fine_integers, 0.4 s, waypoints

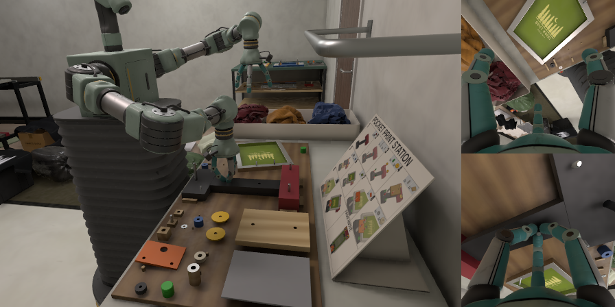R 438 -124 57, 0 0 -100, -59 81 0, 7, tips 0 -10 146, 10 6 147, -11 5 147. L 478 244 300, 0 0 -100, 0 -100 0, 142, tips 0 82 147, 71 -41 147, -71 -41 147. Base. Camera 656 -984 521, -21 90 -39, 98 20 -6
43784,-12432,5700,-9673,29886,-44,662,0,-1022,14646,1039,565,14672,-1055,548,14670,47841,24442,30046,31409,5,-28,14210,0,8201,14657,7109,-4105,14653,-7108,-4106,14653,0,0,0

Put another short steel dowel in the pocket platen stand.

43783,-12405,5693,-9695,29878,-39,2226,0,-1862,14623,1672,989,14646,-1679,976,14649,47868,24455,30030,31407,5,-7,14210,0,8201,14656,7109,-4105,14653,-7108,-4106,14653,-12,5,3
